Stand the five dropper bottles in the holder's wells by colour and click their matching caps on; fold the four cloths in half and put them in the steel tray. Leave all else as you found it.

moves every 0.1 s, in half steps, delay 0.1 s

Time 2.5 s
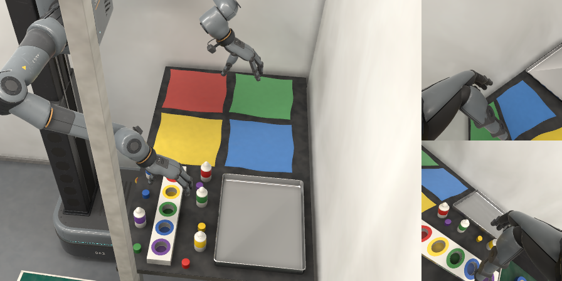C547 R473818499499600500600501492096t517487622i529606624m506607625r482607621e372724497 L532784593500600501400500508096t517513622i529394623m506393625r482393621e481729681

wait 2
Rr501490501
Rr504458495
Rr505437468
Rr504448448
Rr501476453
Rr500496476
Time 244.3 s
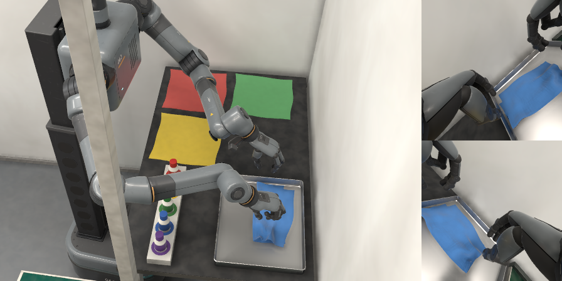C547 R551838485509600501599491514022t517528624i525566624m506566625r487540567e435783467 L555837535509600499403509522037t517480624i526426625m506426625r487460566e490798624

R511506522500504490500t500504500i500496500m500495500 L497502533500496503500
R515508530502504488500t500504500i500496500m500495500 L495502545500494503500
R518510532503504487500t500504500i500496500m500495500 L494502552500494503500
R521510537502506484500t500504500i500495500m500495500 L494502559501494506500
R524510540501508483500t500504500i500495500 L494502565501492506500
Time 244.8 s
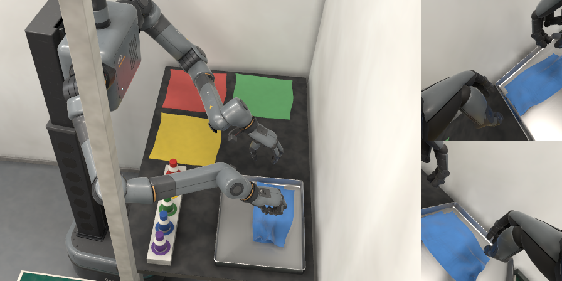C547 R556840493521598502597479509009t517533624i525561625m506558625r487540567e435791473 L554837548505600500402505517048t517486624i526421624m506421625r487460566e487802634

R523512542501506483500t500502499i500499499 L493502566501492506500e490510551
R524512540502506481500t500509497i500496499m500495498r500500498 L493502566500492503500e489508552
R524516540502508481500t500502499i500499500m500499499r500499500 L493502566502492504500
R526516541502508481500t500506499i500497500m500497499r500500499 L494502565501492506500
R525522543501506483500t501508497i500495498m500496498r500500497 L496504566499492504500
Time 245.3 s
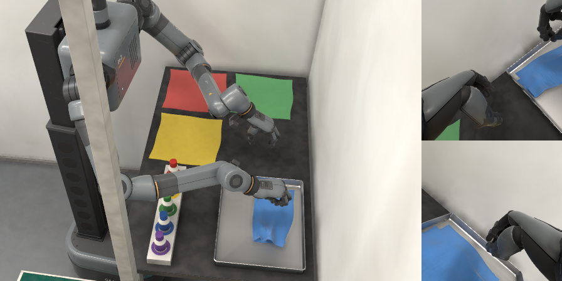C547 R563844503535593501593464503000t517540622i524557624m506554623r487540566e436802483 L552838565502600500401502510048t517486624i526421624m506421625r487460566e484804645

R526528541501506483500t501510497r500500497 L499506566500492503500
R526534541500504484500t499495502i500502501m500504501r500500502 L500506564500490503500
R527538540500502487500m500505502 L503506561502490501500
R525536536499502489500t500494502 L502506555502490501500e487496536
R522534533499504489500t500497501 L503506548500490500500
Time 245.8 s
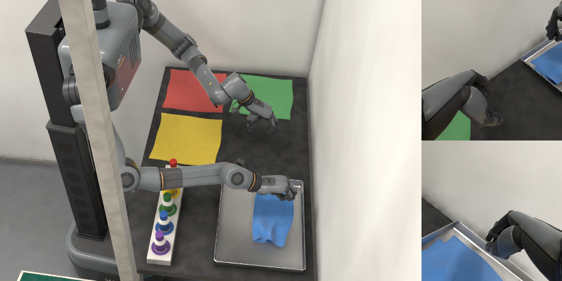C547 R572853516549587500587451500002t517538623i524557625m506556624r487540567e440814507 L552839584499600500400499501048t517486624i526421624m506421625r487460566e478805659

R519532528500504490500 L502504542500492500500
R517528524501502493500 L503502535500494500500
R513520518499500494500 L502504530500494500500
R509518515499500494500 L503502522
R507514511 L500502516500498500500
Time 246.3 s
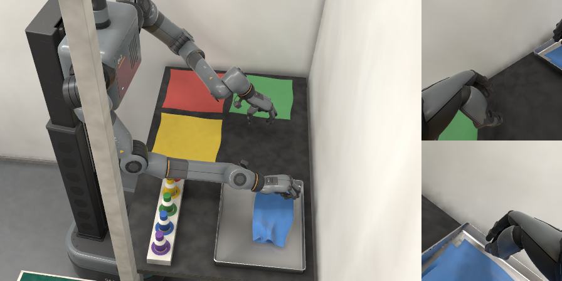C547 R577860522555584499584445498003t517537624i524557625m506557624r487540567e444815525 L553841593500600500400500495048t517486624i526421624m506421625r487460566e474805665

R504508508500502497500 L500502513502498501500
R502502504
hold
hold
hold
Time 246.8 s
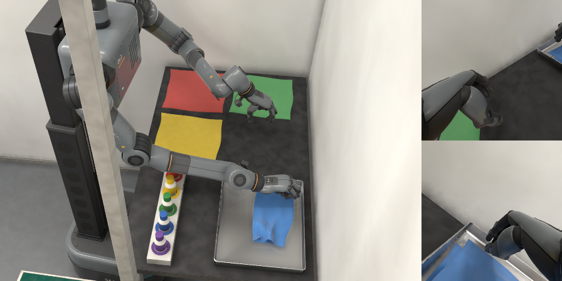C547 R577861523556583499583444498003t517537624i524557625m506557624r487540567e446814530 L553841595499600500400499494048t517486624i526421624m506421625r487460566e474805665

hold
hold
R504500501501500506500
R508504499501500511500e512494453
R511506499500500516500
R507510498500500516500
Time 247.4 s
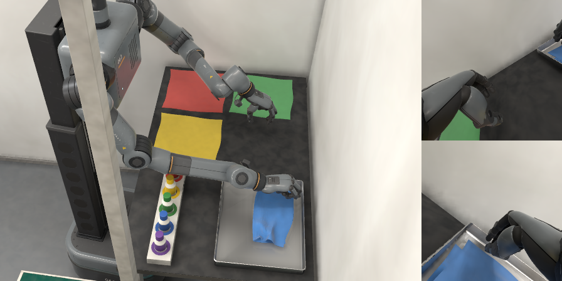C547 R578862523551586499586449497003t517537624i524557625m506557624r487540567e448813522 L553841595499600500400499494048t517486624i526421624m506421625r487460566e474805665

R503508500500500510500
R500506500
R499506502
R499504502
R500504500
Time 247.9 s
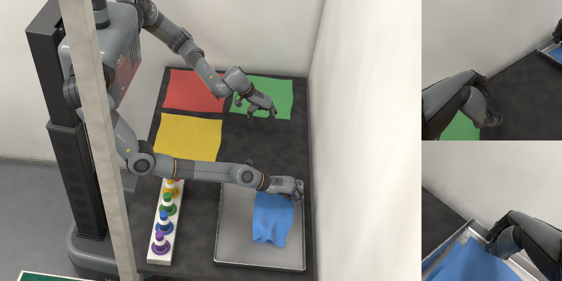C547 R579864523546589499589454497003t517537624i524557625m506557624r487540567e450812520 L553841595499600500400499494048t517486624i526421624m506421625r487460566e474805665

hold
R500502500
R500502500
R500504500
hold
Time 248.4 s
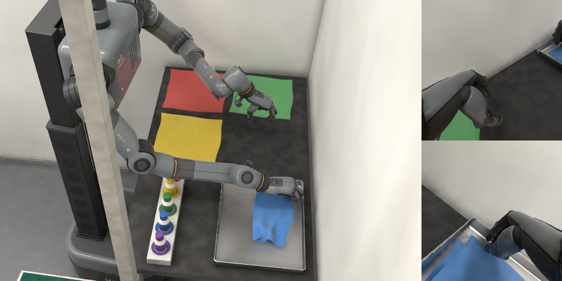C547 R579865523546589499589454497003t517537624i524557625m506557624r487540567e450812521 L553841595499600500400499494048t517486624i526421624m506421625r487460566e474805665

R500504500
hold
R498504499
R500500500
hold
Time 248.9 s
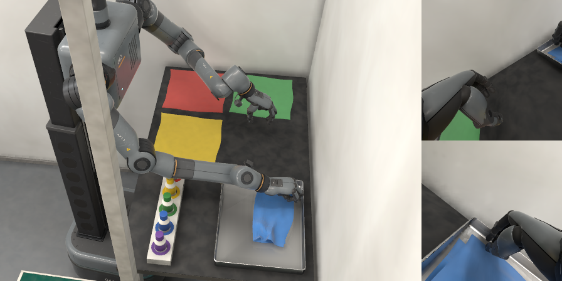C547 R579865523546589499589454497002t517538623i524557625m506557624r487540567e450812521 L553841595499600500400499494048t517486624i526421624m506421625r487460566e474805665

Rt500498500
hold
Rt500498501
Rt500498501
R498502499
R498504499t500497501
R497504500
R496504502
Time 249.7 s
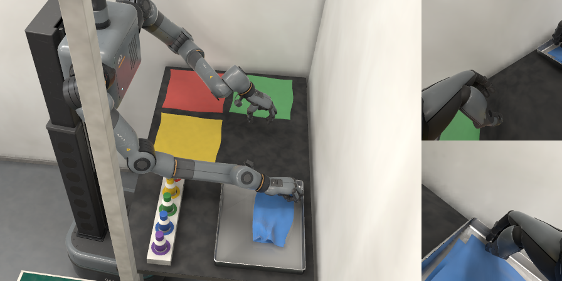C547 R578865523546589499589454497002t517538624i524557625m506557624r487540567e450812521 L553841595499600500400499494048t517486624i526421624m506421625r487460566e474805665

R493504502
R492504504
R489504504t500495501
R488504506
R486504504
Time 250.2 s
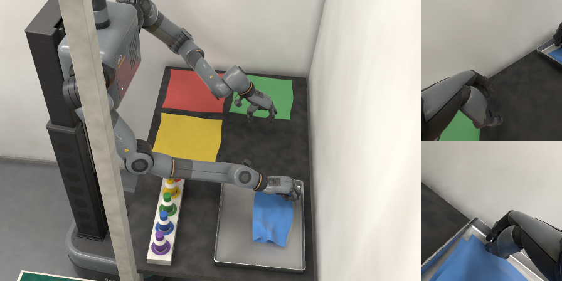C547 R577865524546589498589454497002t517539623i524557625m506557624r487540567e448813521 L553841595499600500400499494048t517486624i526421624m506421625r487460566e474805665

R489504504t500495501
R489504504
R489504504t500494501
hold
R497504500
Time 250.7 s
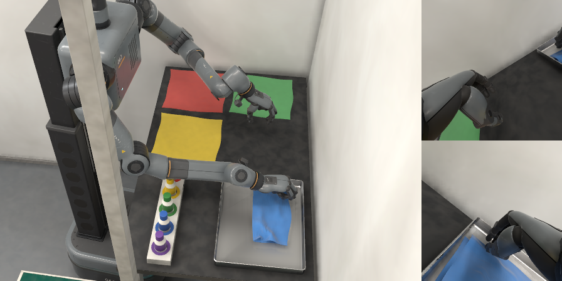C547 R574865525546589499589454497003t517537623i524557625m506557624r487540567e445815521 L553841595499600500400499494048t517486624i526421624m506421625r487460566e474805665

hold
Rt499495501
R498504499
Le492510491
Le476528473
L501500498e464538459
Le462538452
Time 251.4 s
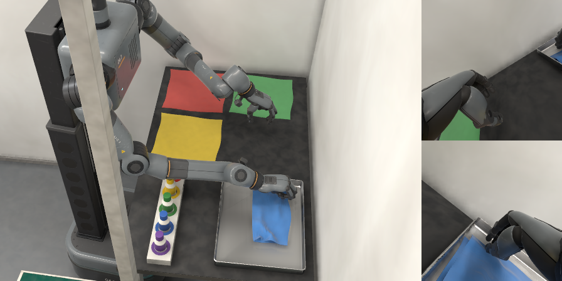C547 R574865525546589499589454497003t517537623i524557625m506557624r487540567e444815521 L553841594499600500400499494048t517486624i526421624m506421625r487460566e470810660

L500500500e462536449
Le463530447
Rt499495502 L502500501e475518464
hold
L500502500
